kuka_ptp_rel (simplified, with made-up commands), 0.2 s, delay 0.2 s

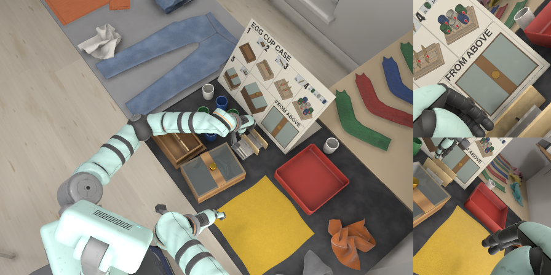R joints 150 44 -96 129 -118 90 -90, 405 8 198, 0 0 -100, 100 0 0, 81, tips 13 -10 103, 18 89 104, 3 90 105. L joints 71 50 -30 89 68 -99 75, 697 253 95, 8 1 -100, -99 -15 -8, 17, tips 12 -25 104, 18 -54 106, 3 -54 105. Torso joints 118. Base. Camera 312 -190 1228, 20 39 -90, 89 -46 0

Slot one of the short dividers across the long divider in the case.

L: PTP_REL {A1 -0.12, A2 -0.45, A3 -0.24, A4 -0.50, A5 -0.70, A6 0.63, A7 -0.22}
L: GRIP(17.1)
